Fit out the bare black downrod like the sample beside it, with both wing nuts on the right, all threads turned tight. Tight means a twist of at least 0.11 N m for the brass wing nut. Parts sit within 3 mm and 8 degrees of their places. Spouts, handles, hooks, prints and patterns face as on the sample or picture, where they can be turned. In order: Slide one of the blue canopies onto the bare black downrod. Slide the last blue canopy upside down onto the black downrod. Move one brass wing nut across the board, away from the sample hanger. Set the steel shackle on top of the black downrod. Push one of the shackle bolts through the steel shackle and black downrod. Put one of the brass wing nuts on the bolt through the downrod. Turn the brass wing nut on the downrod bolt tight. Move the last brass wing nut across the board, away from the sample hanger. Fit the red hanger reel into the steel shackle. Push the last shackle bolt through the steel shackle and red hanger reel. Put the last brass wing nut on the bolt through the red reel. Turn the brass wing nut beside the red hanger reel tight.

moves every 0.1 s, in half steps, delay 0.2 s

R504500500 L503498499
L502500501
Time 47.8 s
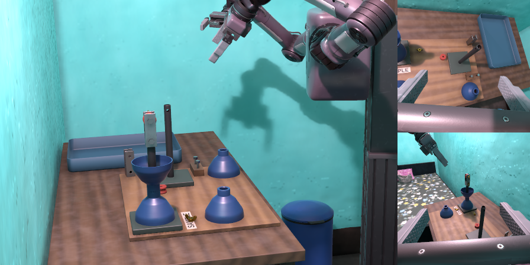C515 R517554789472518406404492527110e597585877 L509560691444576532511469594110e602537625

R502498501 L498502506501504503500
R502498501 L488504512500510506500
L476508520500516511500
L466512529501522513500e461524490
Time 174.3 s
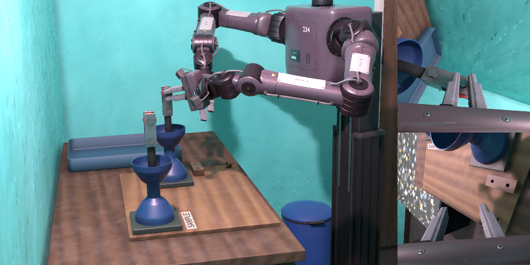C515 R506624756502573431448559561048e512550876 L473596720416521551474404497012e606592673

R533540521511454545500
R533540521511454545500e493492483
R533544523511452545500e492504485
R537546524512450543500e491518487
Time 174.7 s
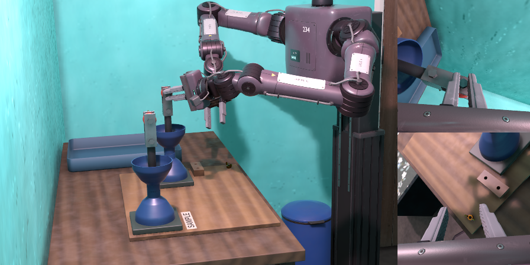C515 R513634761498578438413529540048e511549873 L473596720416521551474404497012e606592673

R536556518510458536500e488526484
R536572507507472523500e484548476
R527570494505484512500
R514552483
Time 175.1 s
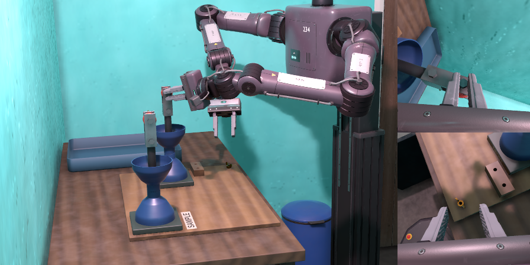C515 R520647764495582443401502512048e509555870 L473596720416521551474403497012e606591673

R503530484499500502500
R502510494
hold
R501498503
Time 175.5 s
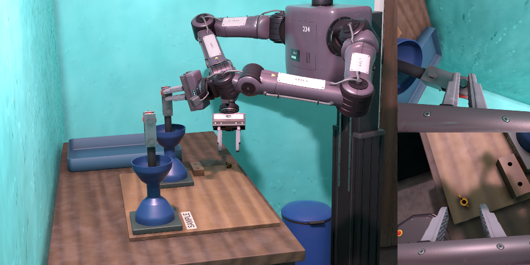C515 R522655761494582443400500509048e507560865 L473596720416521551474403497012e606591673

hold
hold
R499516489500500500488
R498532479
R499536475
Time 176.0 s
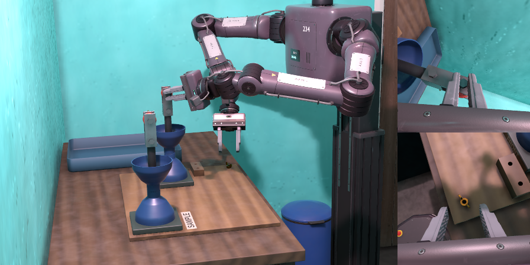C515 R521655761494582443400500509048e506561863 L473596720416521551474404497012e606591673

R499534475
R499528483
R499518489
hold
